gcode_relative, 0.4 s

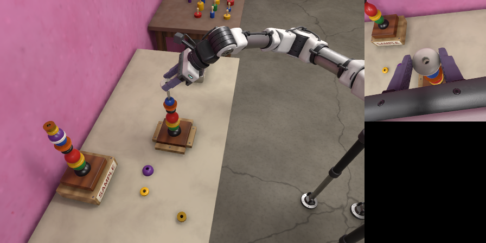R 878 -31 1042, 76 12 -64, 15 -99 -1, 44. Base. Camera 665 562 1612, 18 -60 -78, -98 -20 -7

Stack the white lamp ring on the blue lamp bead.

G91 G1 X0.1 Y0.0 Z-24.5 A0.0 B0.0 C0.0 S35.4
